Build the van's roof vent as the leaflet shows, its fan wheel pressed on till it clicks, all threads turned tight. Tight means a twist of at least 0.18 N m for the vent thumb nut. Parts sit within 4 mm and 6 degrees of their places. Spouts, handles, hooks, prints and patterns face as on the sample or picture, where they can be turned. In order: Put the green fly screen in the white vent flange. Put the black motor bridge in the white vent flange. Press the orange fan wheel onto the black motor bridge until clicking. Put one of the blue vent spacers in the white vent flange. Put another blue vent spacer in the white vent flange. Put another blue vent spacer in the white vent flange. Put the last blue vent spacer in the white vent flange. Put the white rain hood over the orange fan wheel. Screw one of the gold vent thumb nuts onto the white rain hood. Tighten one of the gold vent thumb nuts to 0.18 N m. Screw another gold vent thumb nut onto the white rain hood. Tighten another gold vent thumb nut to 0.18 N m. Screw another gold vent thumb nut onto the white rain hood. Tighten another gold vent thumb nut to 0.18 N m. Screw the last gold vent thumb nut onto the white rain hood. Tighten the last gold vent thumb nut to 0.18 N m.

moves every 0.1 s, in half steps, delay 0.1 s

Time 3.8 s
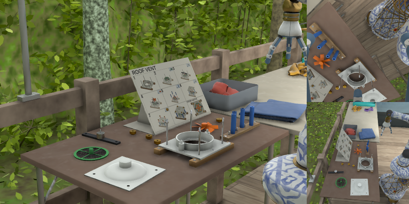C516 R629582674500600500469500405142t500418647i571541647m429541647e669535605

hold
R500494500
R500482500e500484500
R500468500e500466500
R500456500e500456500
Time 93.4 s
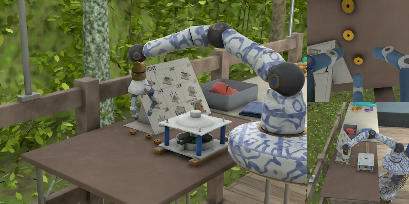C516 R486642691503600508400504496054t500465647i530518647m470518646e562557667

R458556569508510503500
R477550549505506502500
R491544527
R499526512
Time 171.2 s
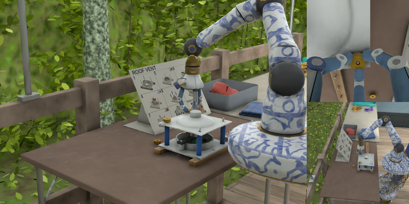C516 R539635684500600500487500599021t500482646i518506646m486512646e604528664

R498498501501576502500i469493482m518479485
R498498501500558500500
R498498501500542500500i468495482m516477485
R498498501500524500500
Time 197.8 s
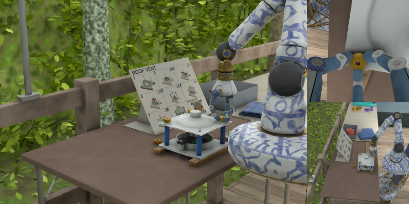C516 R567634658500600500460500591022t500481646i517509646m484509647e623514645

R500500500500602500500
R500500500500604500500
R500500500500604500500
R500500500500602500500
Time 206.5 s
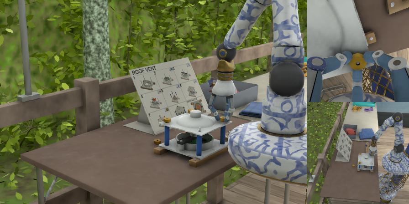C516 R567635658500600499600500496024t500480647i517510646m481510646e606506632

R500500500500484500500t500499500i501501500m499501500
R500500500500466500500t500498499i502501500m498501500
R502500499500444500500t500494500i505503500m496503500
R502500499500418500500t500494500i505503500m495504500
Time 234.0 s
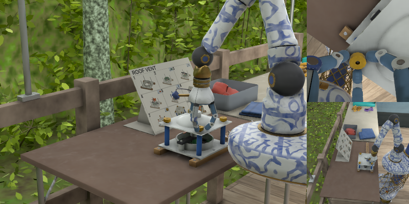C516 R542634630500600500542500591035t500474646i521513646m477512646e592507632

R500500500500398500500
R500500500499398498500
R500500500499398498500e515522541
R500500500500398500500
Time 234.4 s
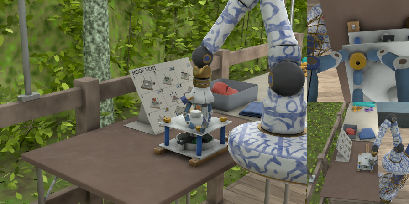C516 R542634630500600500467500594038t500473646i523513646m476514646e595511642

R500498500502398499500
R500500500500398500500
R500500500500398500500
R500500500500398500500
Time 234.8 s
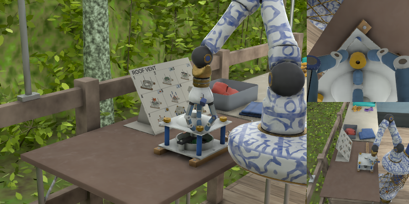C516 R542634630500600500410500544038t500473646i523513646m476514646e599517651

R499500498500396500500
R500500500502396499500e509544547
R500500500502398499500
R500500500500398500500
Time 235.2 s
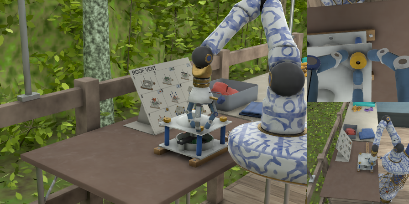C516 R542634630499600500405499467038t500473646i523513646m476514646e602526661

R500500500500398500500
R500500500502398499500e504542531
R500500500502398499500
R500500500500398500500
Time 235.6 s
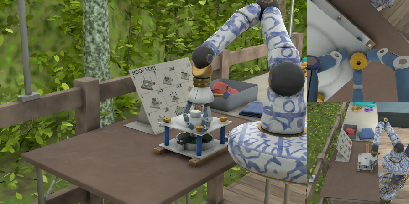C516 R542634630499600500456500410038t500473646i523513646m476514646e603535669

R500500500500398500500
R500500500502396499500e500540522
R499500498502396499500
R499500498500404500500
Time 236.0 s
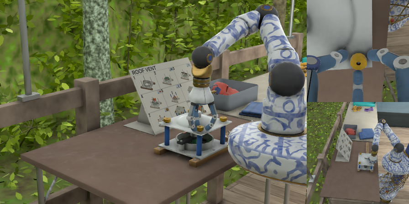C516 R542634630500600500531500405038t500473646i523513646m476514646e604543674

R500498500500440500500
hold
hold
hold
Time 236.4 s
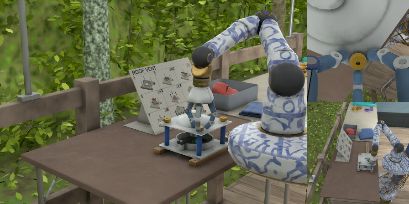C516 R542634630499600500571500429038t500473646i523513646m476514646e604547676

Rt500504500i497498500m504498500
hold
R500500500500502500500t500504500i497498500
R500500500500504500500t500504500i496498500m504498500
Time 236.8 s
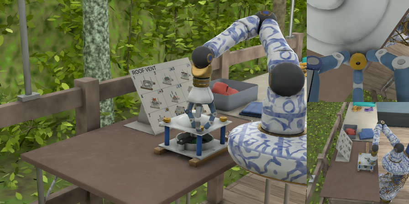C516 R542634630499600500570500429032t500477646i521512646m479512646e604547676

R500500500500508500500t500504500m504498500
R500500500500516500500t500504500i496498500m504498500e498500501
R500500500500532500500t500504500i496498500m499500500
R500500500500550500500t500501500i499500500m501499500
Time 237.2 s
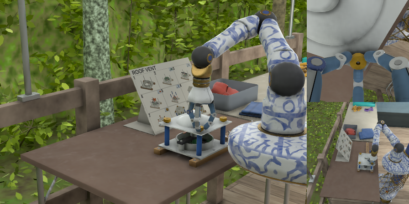C516 R542634630500600500562500422025t500480647i518510647m482512647e604547676

R500500500500574500500t500504498i495497497m506495497
R502500499500594500500t500507497i491495495m511492495e499472483
R502500499500602500500t500508496i488494494m511492494
R500500500498604501500t500509496i488494494m512493494
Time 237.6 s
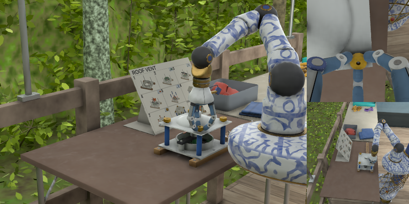C516 R542634630500600500508500400023t500481646i517509646m483510646e604542673

R500500500498604501500t500510495i487494493m513493493
R500498500500602500500m513493494e494464474
R500498500500602500500m512493494
R500500500500604500500i486494494
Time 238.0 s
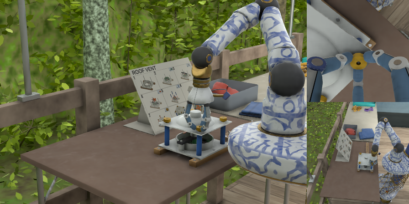C516 R542634630500600500436500424022t500482646i517509646m484510646e603533667

R499500498500604500500
R500498500498604501500e494462465
R500498500499604503500
R498500501500602500500
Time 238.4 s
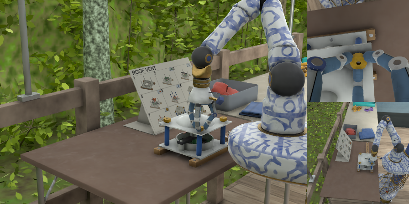C516 R542634630500600500400500492022t500482646i517509646m484510646e601524660

R498500501500602500500
R498500501500604500500
R498500501500604500500e487470455
R498498501500602500500
